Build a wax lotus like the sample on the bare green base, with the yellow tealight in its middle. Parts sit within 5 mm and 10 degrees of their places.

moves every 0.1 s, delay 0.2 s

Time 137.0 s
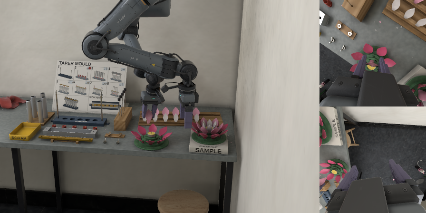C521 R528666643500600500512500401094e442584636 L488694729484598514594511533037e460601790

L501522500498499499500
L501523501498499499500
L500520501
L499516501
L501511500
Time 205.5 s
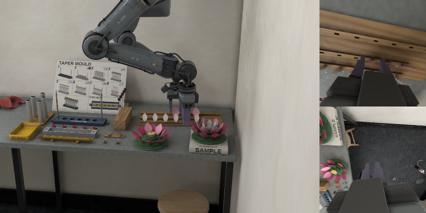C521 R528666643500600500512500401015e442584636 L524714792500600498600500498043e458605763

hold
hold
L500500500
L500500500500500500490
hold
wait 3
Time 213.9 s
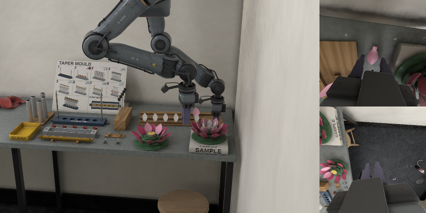C521 R528666643500600500512500401015e442584636 L576720755499600498481498402046e505609764

L499506500
L500503500
hold
L501501499
hold
hold
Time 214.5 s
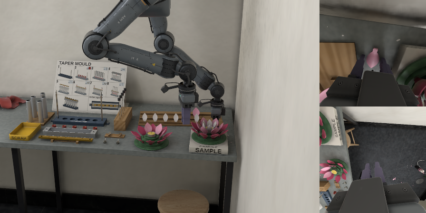C521 R528666643500600500512500401015e442584636 L575723755499600498482498402046e508609764

L501501500500501500487
hold
L501501499499500499500
hold
hold
L500501499
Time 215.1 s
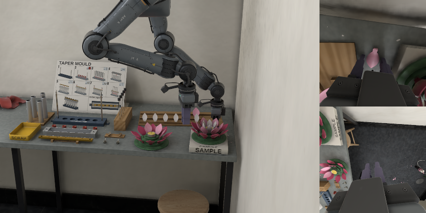C521 R528666643500600500512500401015e442584636 L576723756500600498481498402038e508609764

L500500499
L500497499
L500492499
L500485500
L500477500
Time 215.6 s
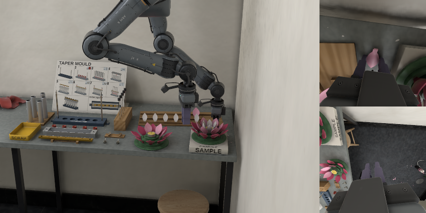C521 R528666643500600500512500401015e442584636 L576721755500600497481498402037e506609764

L499469501
L499464501
L500466500
L500472500
L500480500
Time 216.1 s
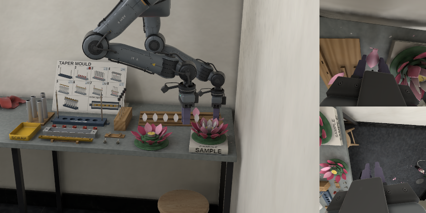C521 R528666643500600500512500401015e442584636 L576703755500600497481498402037e494610765

L500487500
L500493500
L500498500
hold
hold
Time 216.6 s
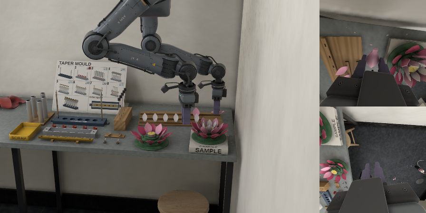C521 R528666643500600500512500401015e442584636 L576698755500600498481498402037e491611765

hold
Le503500507
L500500499e505499514
Le506499516
Le508499515
Le509498516
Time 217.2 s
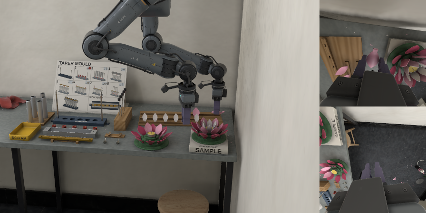C521 R528666643500600500512500401015e442584636 L576698755500600498481498402037e493610770

Le511497516
L500500500e512497516
L499500500499500501500e513496517
L499500500e515495517
Le516494518
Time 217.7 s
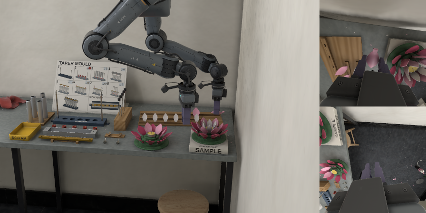C521 R528666643500600500512500401015e442584636 L576698755500600498481498402037e499609779

Le516493518
L500500500e517492518
Le518491518
L500500500e519490517
Le520488516
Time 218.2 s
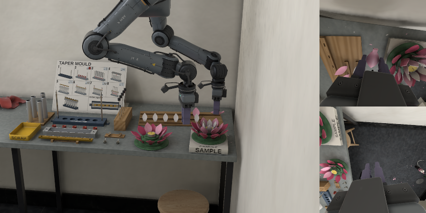C521 R528666643500600500512500401015e442584636 L576698755500600498481498402037e508605789

Le520487515
L499500500e521487514
Le521487513
L500497500e518488511
L500489500e510492509
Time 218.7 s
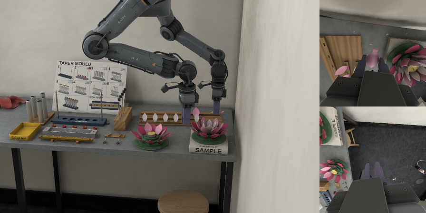C521 R528666643500600500512500401015e442584636 L576698755500600498481498402037e518598798

L499480500500500501500
L499472500
L500464499498500501500e502492513
L497458498493499502500e500489517
L493455495488498503500e496488521
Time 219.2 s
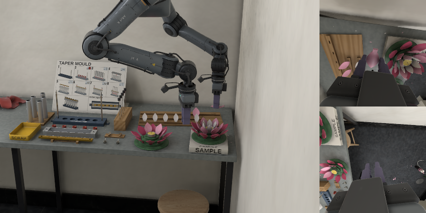C521 R528666643500600500512500401015e442584636 L575686755500600496482496402037e521594804

L484458490484498504500e494483528
L474465486483498504500e486484530
L462480482482499504500e472491525
L454494479481499504500
L453498478481497504500
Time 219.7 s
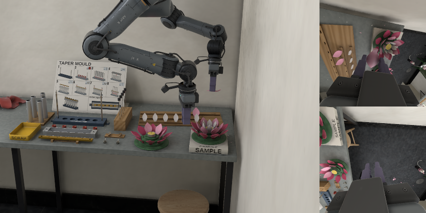C521 R528666643500600500512500401015e442584637 L564666749495595469486469406037e513587817

L454497480481495503500
L454497480481494502500
L455497481482492501500
L456497481483489500500
L455497482483487500500
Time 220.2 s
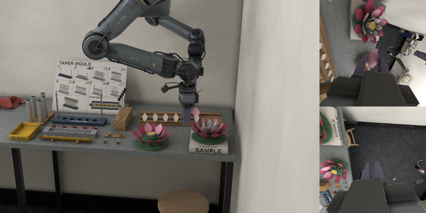C521 R528666643500600500512500401015e442584637 L539665738495579439496438421037e490584825

L456497483483486499500
L457497484484485497500
L459497485484483496500
L461497487484483496500
L465497488484484495500
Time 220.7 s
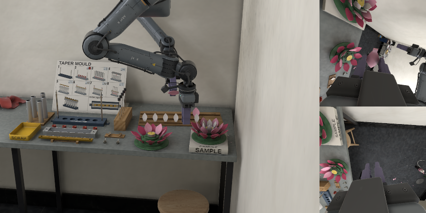C521 R528666643500600500512500401015e442584637 L513663728519553417513415448037e464576828

L470497490485486494500
L475496491485488493500
L480496493486491493500
L485497494489494495500
L490498496493496497500
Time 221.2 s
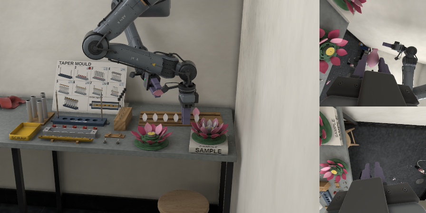C521 R528666643500600500512500401015e442584636 L499661723541528413512404475037e449575820

L495500498
L499501500499500500500
L501500500
hold
R499500502
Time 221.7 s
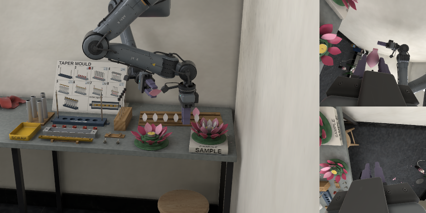C521 R528666643500600500512500401015e442584636 L497661722544521413510402482037e447576817

R498499508501498500500
R496498518502494500500
R492496533503490500500
R488494544503488500500
R486493550504486500500
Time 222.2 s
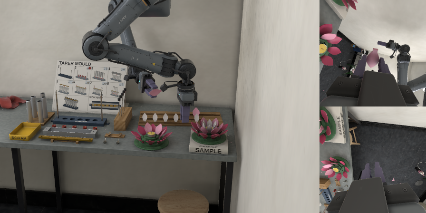C521 R526664654500600503522503403015e444584625 L496661722544521413510402481037e447576817

R486494552505485500500
R485494555505485501500
R485493554505485501500
R486493553505485501500
R485493553505485501500
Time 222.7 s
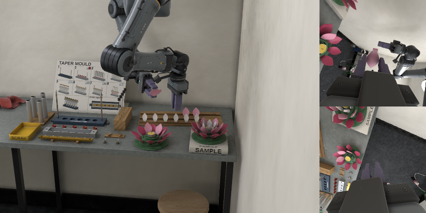C521 R518661679498600509546509412015e471592599 L497661722544521413510402481037e447576817

R485493554505485500500
R485492554505485500500
R486492555505485501500
R486492555505485501500
R486493552505486500500
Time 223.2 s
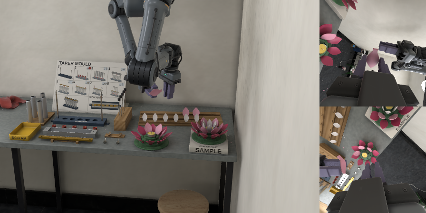C521 R510658707494599516569516429015e487604612 L497661722544521413510402482037e447576817

R488494545505488500500
R491495532503491501500
R495497519502494501500
R498499507
hold
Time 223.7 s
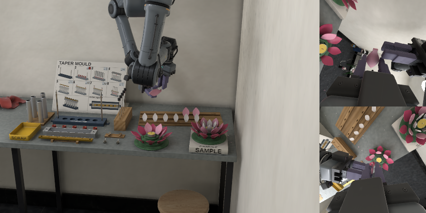C521 R504655729489597521582520446015e488608629 L497661722544521413510402481037e447576817

hold
hold
R501506501499500498500
R502511501498499497500
R502513501
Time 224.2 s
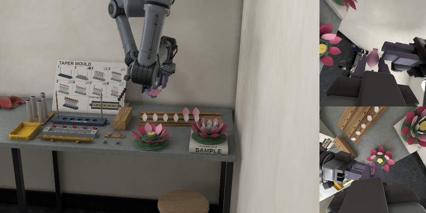C521 R504656729490597520582519446015e489609629 L496661722544521413510402481037e447576817

R500511502
R499508501500500500500
R500505501
R500503501
hold
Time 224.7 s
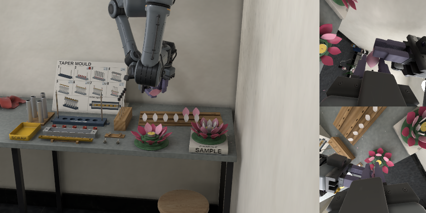C521 R505661729492598519583517446015e491609630 L497661722544521413510402481037e447576817

hold
hold
R500500500500500500485
hold
hold
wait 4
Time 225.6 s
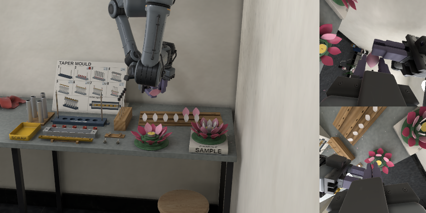C521 R505662729492598519583517446004e491609630 L497661722544521413510402481037e447576817

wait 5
L500500500500500500510
L500500500500500500509
hold
hold
hold
hold
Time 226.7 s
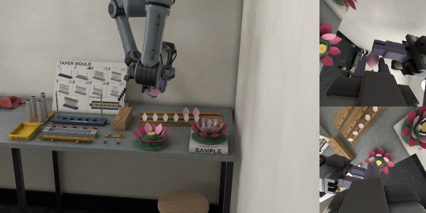C521 R504662729492598519582517446003e491609630 L497661722544521413510402482046e447576817

L498499503
L495498508
L493497514
L491496518
L492496517
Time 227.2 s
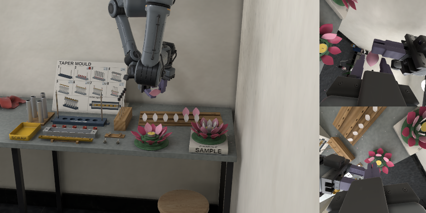C521 R505662729492598519583517446003e491609630 L495660725544521413510402481046e447574819

L494497513
L496498507
hold
hold
hold
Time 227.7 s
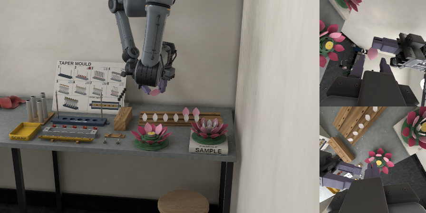C521 R504662729492598519583517446003e491609630 L492658731544521413510402481046e447570822

R501500498499506501500 L500500500
R503501496499512502500
R504501495499515503500
R503501494498518503500
R503502493498520504500
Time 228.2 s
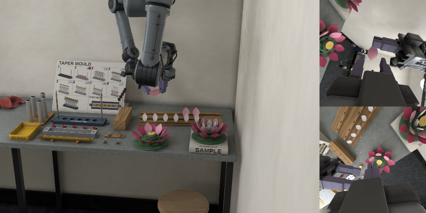C521 R506662728492598519573519434003e490609629 L492658731544521413510402482046e447570822

R504502492498522504500
R502502492498524504500
R502502492498525504500
R501502490498526505500
R500502490498526505500
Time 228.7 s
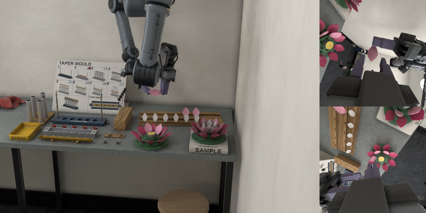C521 R507663724492598518537520409003e489608627 L492658731544521413510402482046e447570822

R499502490498527505500
R498501490498528505500
R496501490497528505500
R495502491497528505500
R495502492498527505500
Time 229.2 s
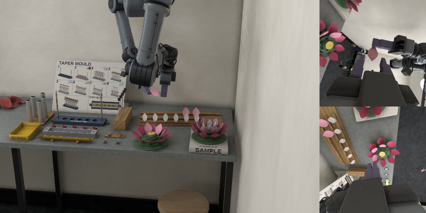C521 R506664718492598518478516404003e487607623 L492658731544521413510402482046e447570822

R493501492498527505500
R494501493498526505500
R494501494498525505500
R492500495498524505500
R492500496498523504500
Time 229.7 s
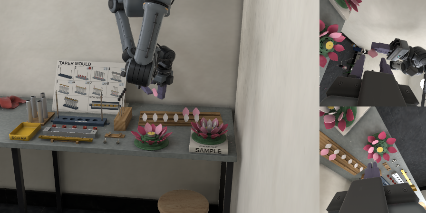C521 R503664714492598519436509423003e483606622 L492658731544521413510402482046e447570822

R493500497498521504500
R493500497498518504500
R494500498498516503500
R495501498499514502500
R498501499499508501500
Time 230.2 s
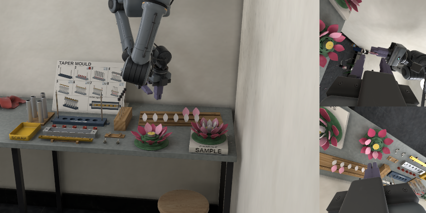C521 R499664712492598518412502453003e480606623 L492658731544521413510402482046e447570822

hold
R501500501500500500500
hold
hold
L503500499501500500497
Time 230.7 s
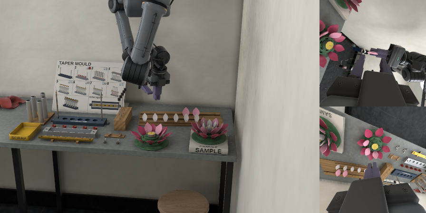C521 R498664712492598518409500459003e479605624 L492658731544521413510402482046e447570822

L506500497502500500500
L507501496
L507501497501500499500
L504500498
L501500499501500500500
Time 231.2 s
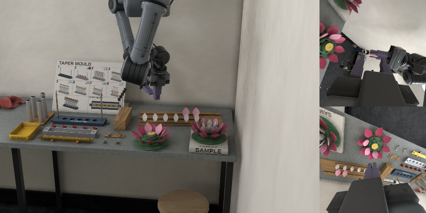C521 R498664712492598518409500459003e479605624 L495659730544522413509403479043e447571822

L500500500
hold
hold
hold
L503502493499500500500
L507504487498501500500
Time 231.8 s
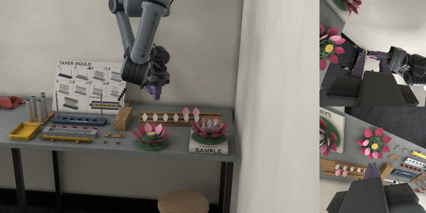C521 R498664712492598518409500459003e479605624 L495659729544523413509403479043e447571822

L508505484
L508504486
L505503489
L504502492
L502501496
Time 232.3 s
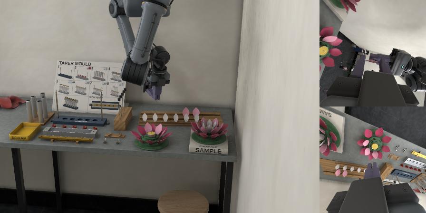C521 R498664712492598518409500459003e479605624 L499661722544521413509402480043e448577818

hold
hold
L500500500500500499490
hold
hold
hold
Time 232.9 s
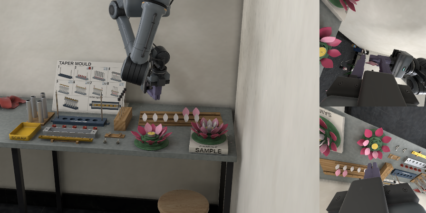C521 R498664712492598518409500459003e479605624 L499661721544521413508402480043e448577817

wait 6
R500500500500500500512
hold
hold
hold
hold
hold
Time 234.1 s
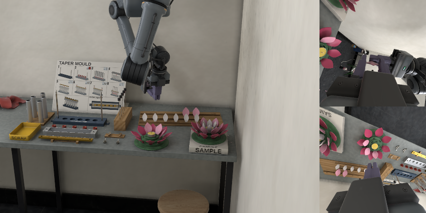C521 R498664712492598518409500459015e479605624 L499661721544521413508402480037e448577817

R501496499
R501489498
R502482498e553509492
R503477496e571506489
R503476494e566501491
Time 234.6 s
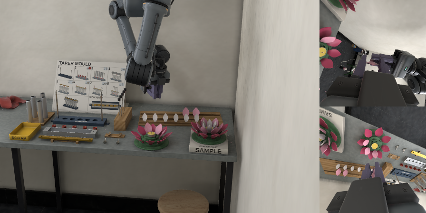C521 R498661712492598519409501459015e492608622 L499661721544521413508402480037e448577817

R502479494e545498493
R499486497
R499494499
hold
hold
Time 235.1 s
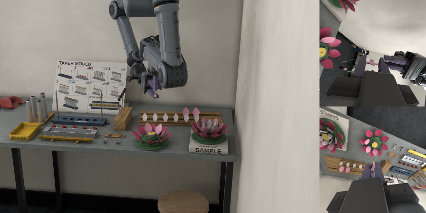C521 R499651709492598518409501459015e515607619 L499661721544521413508402480037e448577817

R502501496500498500500
R504502490500495499500
R508504481499490499500
R511506474498486498500
R513507470499483497500
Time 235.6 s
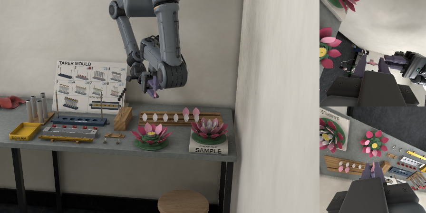C521 R501652705492598517412501452015e511606614 L499661721544521413508402480037e448577817

R514507469499483497500
R513508468498483497500
R515507469498483497500
R514507469498483497500
R514508469499482497500
